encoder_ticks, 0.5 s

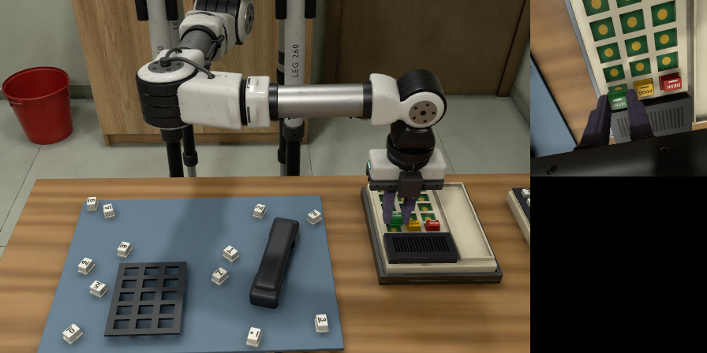R joints 16 96 -86 102 -84 93 -94, 656 288 70, 0 0 -100, 1 100 0, 19. Torso joints 572. Base. Camera 1336 58 725, -77 2 -64, 2 100 0
2235,3135,1073,3203,1096,3107,980,19,572,0,0,2048

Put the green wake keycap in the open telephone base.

2234,3110,1064,3207,1070,3102,984,15,572,0,0,2048
